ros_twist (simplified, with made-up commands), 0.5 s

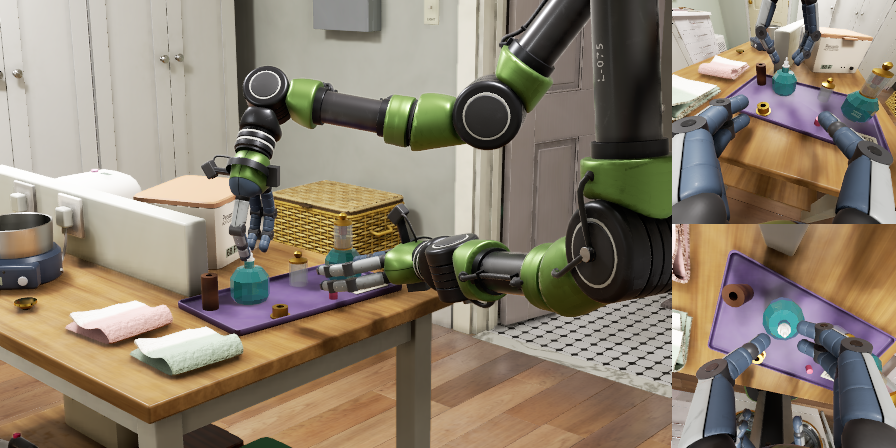R 640 -95 95, 6 -4 -100, 4 -100 4, 29, tips 0 -24 146, 12 22 147, -12 22 147. L 469 -64 84, 95 -17 -24, -18 -98 0, 77, tips 0 47 145, 12 -46 147, -12 -46 147. Base. Camera -58 1262 532, 37 -89 -26, -93 -37 -1

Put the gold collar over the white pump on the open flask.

right_twist: {linear: {x: -0.094, y: 0.074, z: -0.018}, angular: {x: 0.02, y: 0.06, z: -0.09}}
right_gripper: {position: 0.035}
right_thumb: {thumb_x: 0.000, thumb_y: 0.000, thumb_z: 0.000}
right_index: {index_x: 0.000, index_y: 0.000, index_z: 0.000}
right_middle: {middle_x: 0.000, middle_y: 0.000, middle_z: 0.000}
left_twist: {linear: {x: 0.000, y: 0.000, z: 0.000}, angular: {x: 0.00, y: 0.00, z: 0.00}}
left_gripper: {position: 0.077}
left_thumb: {thumb_x: 0.000, thumb_y: 0.000, thumb_z: 0.000}
left_index: {index_x: 0.000, index_y: 0.000, index_z: 0.000}
left_middle: {middle_x: 0.000, middle_y: 0.000, middle_z: 0.000}
cmd_vel: {linear: {x: 0.000, y: 0.000}, angular: {z: 0.000}}
